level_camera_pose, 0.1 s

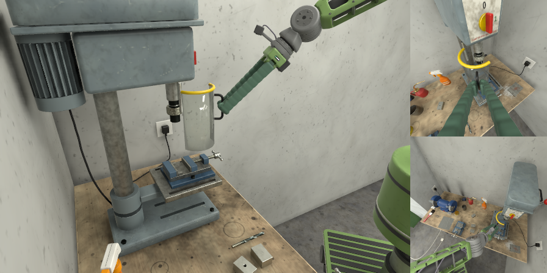R 58 265 774, -70 72 -1, -1 0 100, 6. Camera 712, -1 44 90, 100 2 0
R515566443430572499499500600006

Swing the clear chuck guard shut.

R510567453431572490485500599000
